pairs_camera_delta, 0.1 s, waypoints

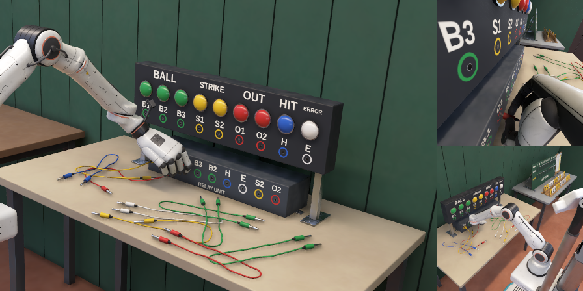R -134 93 2028, 25 72 65, 79 24 -57, 0, tips 23 52 154, 26 79 156, 9 65 89, -14 61 79, -31 59 72. Base. Camera 755, 7 -95 -30

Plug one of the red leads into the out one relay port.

position x=+10 y=-5 z=+14 rotation rx=-0.5 ry=-0.4 rz=+0.5 thumb thumb_x=+6 thumb_y=+26 thumb_z=-14 index index_x=+6 index_y=-25 index_z=-16 middle middle_x=+0 middle_y=+0 middle_z=-1 ring ring_x=+0 ring_y=+1 ring_z=-1 little little_x=+0 little_y=+1 little_z=+0 | base forward=+0 left=+0 turn_left=+0.0
